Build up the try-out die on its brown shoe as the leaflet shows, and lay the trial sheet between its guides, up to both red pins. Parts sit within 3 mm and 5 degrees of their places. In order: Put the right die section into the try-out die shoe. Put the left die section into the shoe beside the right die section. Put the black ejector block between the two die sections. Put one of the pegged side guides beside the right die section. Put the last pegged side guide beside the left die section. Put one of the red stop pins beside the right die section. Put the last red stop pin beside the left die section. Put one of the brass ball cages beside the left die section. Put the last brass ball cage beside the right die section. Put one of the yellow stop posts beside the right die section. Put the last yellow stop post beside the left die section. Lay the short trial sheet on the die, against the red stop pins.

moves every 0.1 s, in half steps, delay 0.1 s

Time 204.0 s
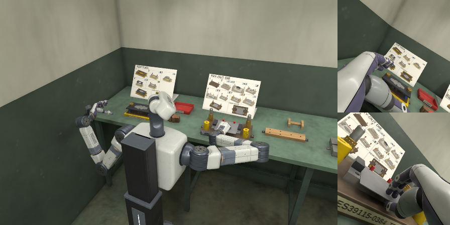C529 R592751627543570557534429562017t514525625i524557624m508559624r490543557l478541552e614716521 L394704631583523550543528414096t515512623i521394624m504394625r487393622l472396602e391777568

Ri500505501m499503501r500497504l501499505
R495498491t501499500r500498504l501499504
R488496476r500499504
R488484465t500501500r500500502l500500502
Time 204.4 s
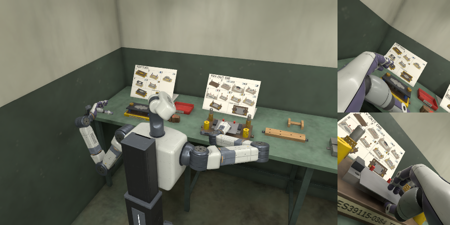C529 R592751626543570557534429562025t515524624i524565625m507564625r490540563l479540557e614716520 L394704631583524550543528414096t515512623i521394624m504394625r487393622l472396602e391777568

R490466466t500505500r500501502l500500501
R501442470e509470471
R513424470e511458459
R526412468t500502500e511454447
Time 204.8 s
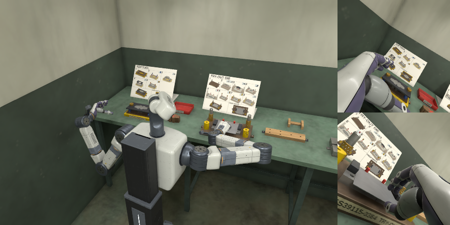C529 R590744619543570557534429562022t515527624i524564625m507564625r490540566l479539559e616713515 L394704631583523550543528414096t515512623i521394624m504394625r487393622l472396602e391777568

R530408465e510456439
R531410463e505462436
R528412466e501466443
R525428472e500472449
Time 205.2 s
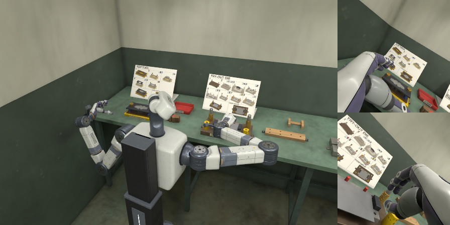C529 R596725612543570557534429562020t516529624i524564625m507564625r490541566l479539559e618704503 L394704631583523550543528414096t515512623i521394624m504394625r487393622l472396602e391777568

R517446481e500480464
R510468488e499492480
hold
hold
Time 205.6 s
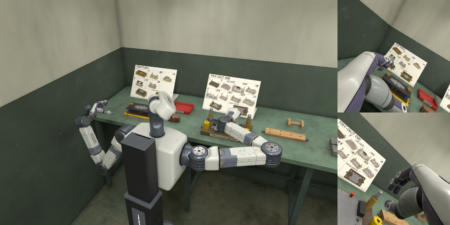C529 R600713607543570557534429562020t516529624i524564625m507564625r490541566l479539559e618699495 L394704631583523550543528414096t515512623i521394624m504394625r487393622l472396602e391777568

hold
hold
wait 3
R502502500
hold
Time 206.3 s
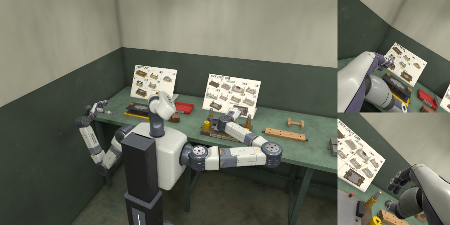C529 R600713607543570557534429562020t516529624i524564625m507564625r490541566l479539559e618700495 L394704631583523550543528414096t515512623i521394624m504394625r487393622l472396602e391777568

hold
hold
hold
hold
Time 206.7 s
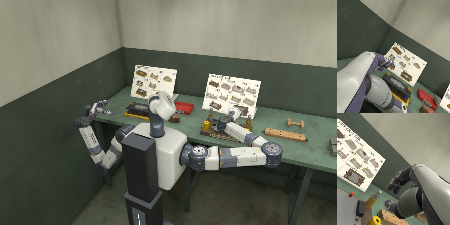C529 R600713607543570557534429562020t516529624i524564625m507564625r490541566l479539559e618700495 L394704631583523550543528414096t515512623i521394624m504394625r487393622l472396602e391777568

hold
hold
hold
hold
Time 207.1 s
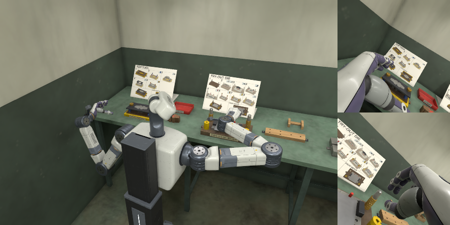C529 R600713607543570557534429562020t516529624i524564625m507564625r490541566l479539559e618700495 L394704631583523550543528414096t515512623i521394624m504394625r487393622l472396602e391777568

done
